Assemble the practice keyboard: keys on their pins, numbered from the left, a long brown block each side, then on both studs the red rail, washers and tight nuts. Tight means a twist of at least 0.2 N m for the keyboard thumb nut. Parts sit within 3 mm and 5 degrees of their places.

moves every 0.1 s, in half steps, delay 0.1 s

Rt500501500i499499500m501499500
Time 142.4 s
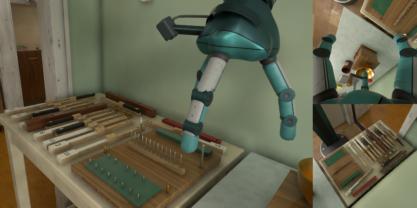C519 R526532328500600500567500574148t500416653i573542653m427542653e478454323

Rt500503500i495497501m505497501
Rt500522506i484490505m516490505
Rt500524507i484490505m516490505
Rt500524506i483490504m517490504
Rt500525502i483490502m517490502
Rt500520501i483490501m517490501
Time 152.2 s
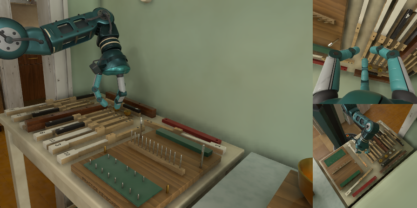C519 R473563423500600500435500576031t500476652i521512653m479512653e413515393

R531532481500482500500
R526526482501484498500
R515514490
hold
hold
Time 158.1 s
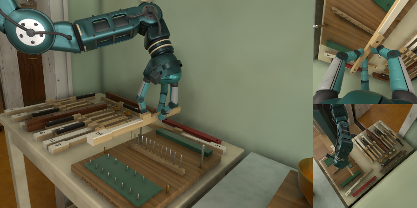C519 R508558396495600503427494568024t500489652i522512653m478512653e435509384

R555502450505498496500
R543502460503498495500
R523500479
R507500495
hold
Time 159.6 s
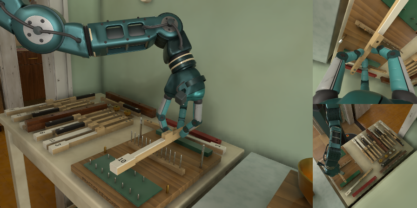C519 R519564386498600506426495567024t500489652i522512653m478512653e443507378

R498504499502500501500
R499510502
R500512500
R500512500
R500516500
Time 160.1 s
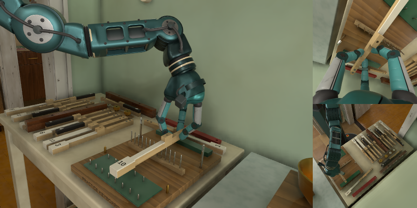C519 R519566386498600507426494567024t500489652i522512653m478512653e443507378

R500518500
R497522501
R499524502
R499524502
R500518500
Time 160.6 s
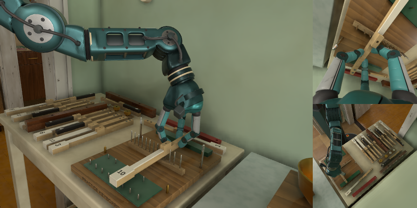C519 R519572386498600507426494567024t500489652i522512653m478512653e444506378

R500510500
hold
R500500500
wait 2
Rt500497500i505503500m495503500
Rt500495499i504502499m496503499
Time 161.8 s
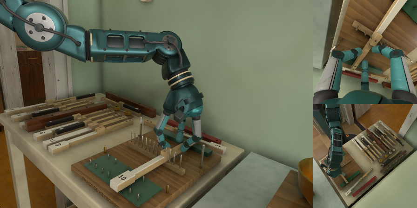C519 R519573386498600507426494567036t500483652i526515651m472516652e444506378

Rt500502501i509505502m501499501
hold
Ri508504502
Ri507504502
Ri506503502
hold
R495492497i505503501e498494499
R495480497i504502501e498482499
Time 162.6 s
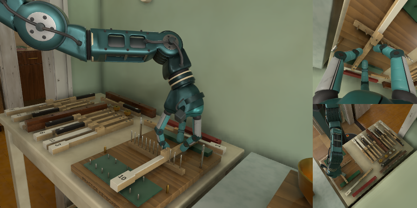C519 R520573387498600507426494567035t500485653i529516654m473515653e444505378

R496474500i503501500e498476499
R499480502i498499499e500480500
Rt500499500i497498499
R500500500i497498499
hold
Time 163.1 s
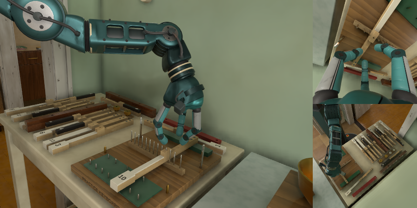C519 R519569386498600507426494567037t500485653i531518654m473515653e444501378

Rm500500499
hold
R495488504500502500500t500492500i491495500m506497500
R487466516496508500500i491495499m506497500
R468456533493512501500
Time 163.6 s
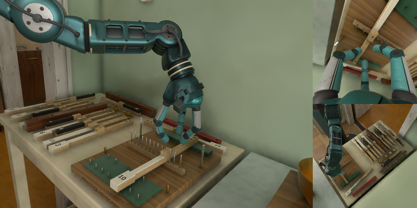C519 R518567387498600506427494568035t500481653i526515653m476514653e443502378

R444462556492512502500
R425474573491510504500
R412486584492508502500
R408498588495504502500
R405506589496500503500
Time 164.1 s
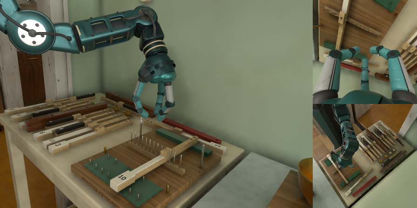C519 R500559404498600499433499575031t500476653i520512652m479512652e433509387

R406512587496496503500
R408520584499494502500
R414530576502490501500
R425538566503488499500
R441544549505490498500
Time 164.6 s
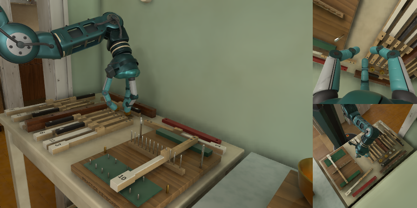C519 R474566428499600498428500570031t500476653i520512652m479512652e415518397

R463550530505492498500
R482544515
R494524506
R500506500501500498500
hold
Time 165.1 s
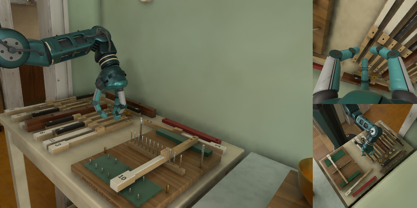C519 R469574433500600500426500567031t500476653i520512652m479512652e411520396

R500498500
hold
hold
hold
R503520499
R505538498499500502500
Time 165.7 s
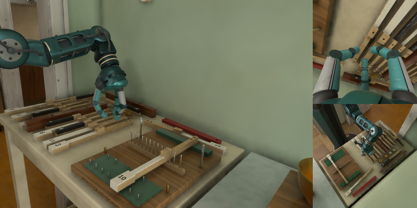C519 R469574433500600500426500567031t500476653i520512652m479512652e411520396

R504540497
R503528499
R503514499
R506504497
R507500495
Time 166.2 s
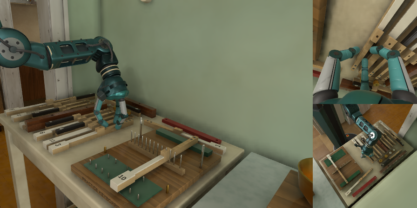C519 R470582432499600500426500567031t500476653i520512652m479512652e412520397

R507500492
R507500492
R506500494
R504500497
hold
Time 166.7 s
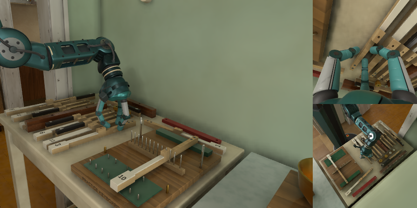C519 R472582431499600500426500567031t500476653i520512652m479512652e413520396

R499498502500506500500
R496496503500512500500i500500501
hold
hold
hold
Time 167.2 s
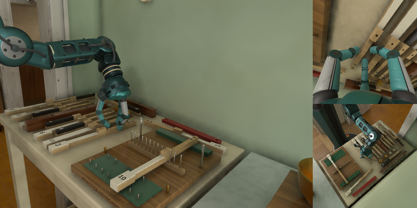C519 R472582431499600500430500571031t500476653i521512653m479512652e413519397

hold
Ri500500499
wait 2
R501510498
R502520497499502497500
R501516498
hold
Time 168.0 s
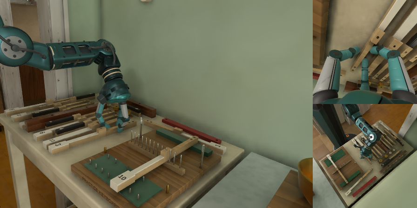C519 R472585430500600500430501572031t500476653i520512652m479512652e413519397

hold
hold
Rt500506501
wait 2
Rt500508499
Rt500508499
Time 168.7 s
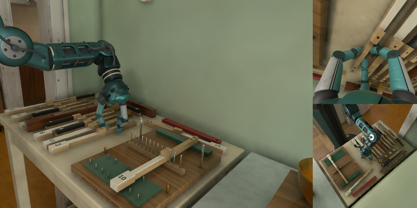C519 R472585430501600500430501572027t500482654i520512652m479512652e413519397

Rt500509498
Rt500509498
Rt500511496
Rt500512496
R498500499t500514494i499499500m502499500
Rt500515493
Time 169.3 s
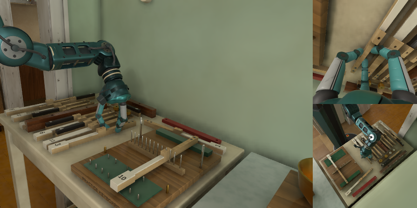C519 R472584430501600500430501572024t500488654i521512652m479512653e413519397

Rt500517491i498499500
R500498500
R500490500
R500480500
R500468500
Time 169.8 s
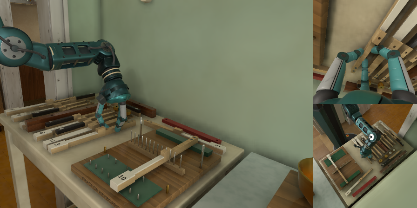C519 R472583430500600500430501572024t500488654i522513653m478513653e413519396

R500460500
R500460500
R500466500
R500480500
hold
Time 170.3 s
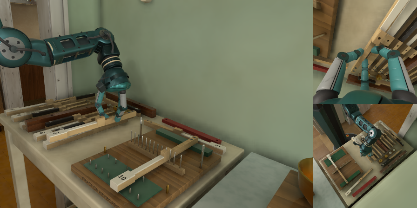C519 R472574430501600500430501572024t500488654i522513653m478513653e413520396

hold
R507478495501500503500
R518458487500500504500
R536452472
R552456456
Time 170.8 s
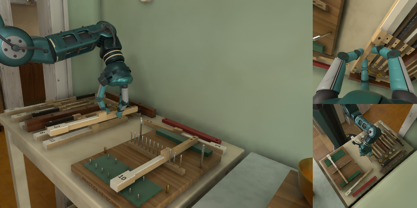C519 R475568428499600500430499572024t500488654i522513653m478513653e416518396

R566460443500502500500
R573464435501502498500
R575468434502498497500
R571476439502496497500
R563488444503492495500
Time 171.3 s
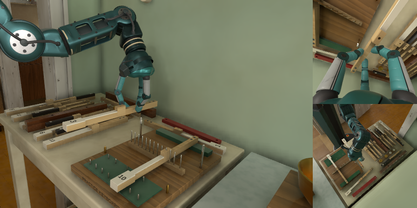C519 R493558412500600501430499571024t500488654i522513653m478513653e427513390

R552504451503490495500
R530524471502492497500
R510536490501496498500
R501528498
R499510502
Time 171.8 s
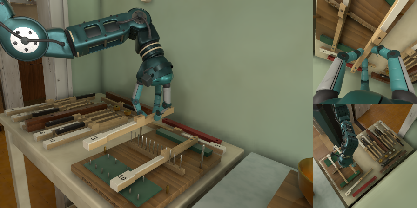C519 R503563404502600503426499567024t500488654i522513653m478513653e430513386

hold
hold
hold
R498504499
R498508499
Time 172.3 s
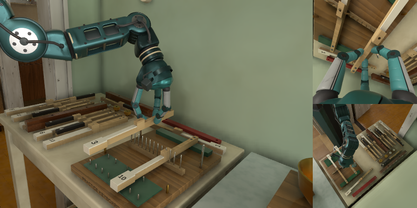C519 R503563404502600503426500567024t500488654i522513653m478513653e429514386

R498510499
R500510500
R500514500
R499518502
R497522501
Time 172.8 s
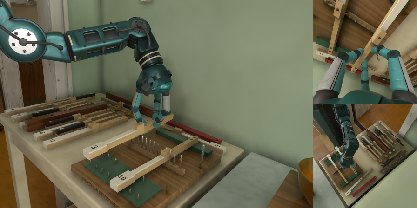C519 R503567404502600503426500567024t500488654i522513653m478513653e429514385

R500524500
R500524500
R500522500
R500518500499500502500
R502512501496500503500
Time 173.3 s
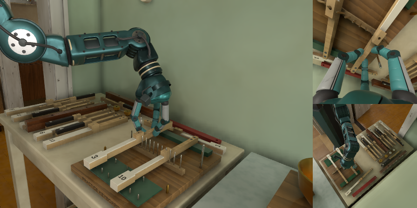C519 R503574404501600503426499567024t500488654i522513653m478513653e429514386

R502510501495500504500
R499508502495500504500
R500506500
R500502500
hold
